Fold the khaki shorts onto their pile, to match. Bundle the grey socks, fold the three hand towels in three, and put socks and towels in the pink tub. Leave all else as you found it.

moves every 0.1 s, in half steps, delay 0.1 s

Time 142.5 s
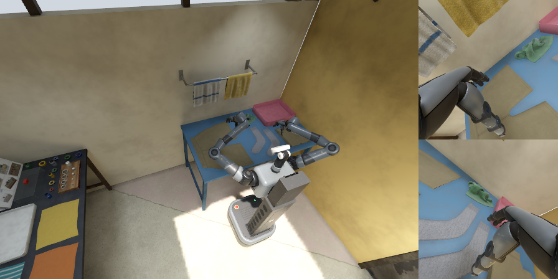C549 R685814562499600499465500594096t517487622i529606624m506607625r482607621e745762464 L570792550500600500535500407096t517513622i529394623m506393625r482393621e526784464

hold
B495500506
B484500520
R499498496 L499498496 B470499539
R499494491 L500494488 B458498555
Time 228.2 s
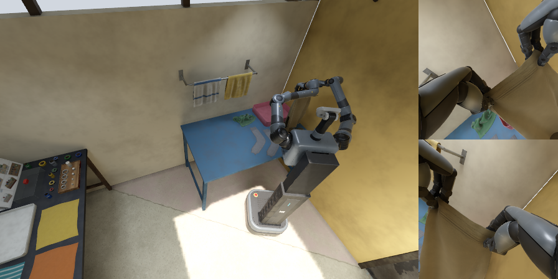C549 R753740623473596507456481588002t512537623i524552625m506558627r487547621e789737519 L719738610500599516521516404000t516460622i524447626m506448627r487452621e643713538

R510506501494498513500 L506486501495500515500
R509504499496500512500 L504488499496500512500
R507502500497500509500 L502490499498500508500
R506500498498500504500
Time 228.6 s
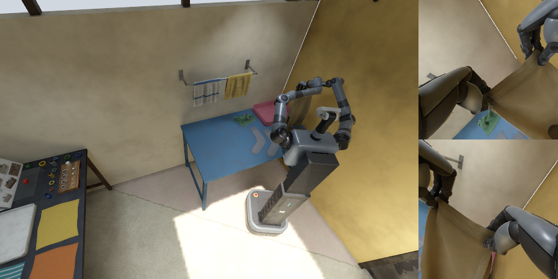C549 R754742624464593503458481588002t512537623i524552625m506558627r487547621e788738520 L721735610492599513520514403000t516460622i524447626m506448627r487452621e651711536

hold
hold
L496496498
hold
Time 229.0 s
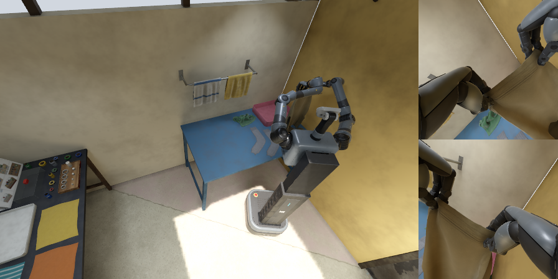C549 R754742624463593502458481589002t512537623i524552625m506558627r487547621e788738520 L721735610491599513520514403000t516459622i524447626m506448627r487452621e652711536

hold
hold
hold
hold
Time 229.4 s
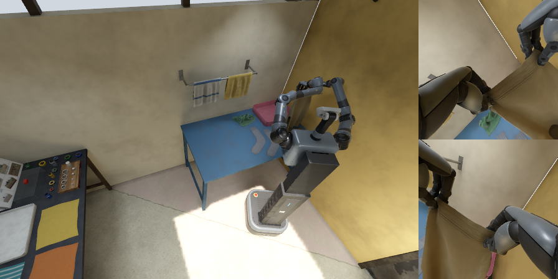C549 R755742624463593502458481589002t512537623i524552625m506558627r487547621e788738520 L721735610491599513520515403000t516459622i524447626m506447627r487452621e652711536

hold
hold
hold
hold
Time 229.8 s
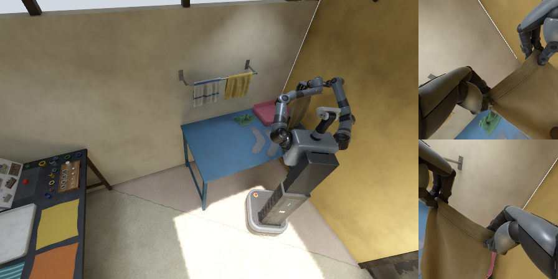C549 R754742624463593502458481589002t512537623i524552625m506558627r487547621e788738520 L721735610491599513520515403000t516459622i524447626m506447627r487452621e652711536

hold
hold
hold
hold
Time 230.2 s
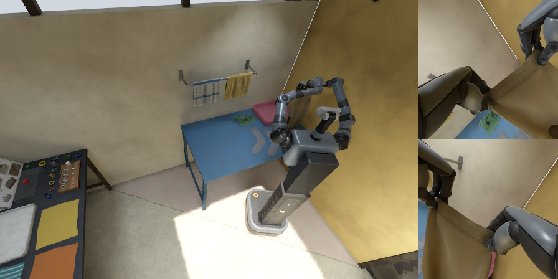C549 R754742624463593502458481589002t512537623i524552625m506558627r487547621e788738520 L721735610491599513520515403000t516459622i524447626m506447627r487452621e652711536

hold
hold
hold
hold
